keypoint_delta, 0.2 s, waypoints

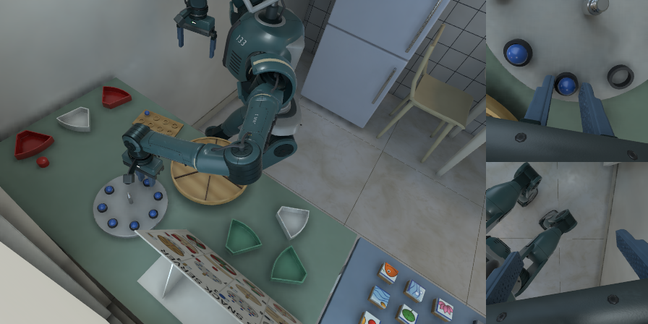R -78 629 959, 0 100 -2, -93 1 37, 110. L -191 833 521, 0 100 1, -91 -1 42, 30. Base. Camera 870, 11 79 60, 99 -14 0

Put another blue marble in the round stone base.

R500500500 L500500500496500502504500498 B500500500
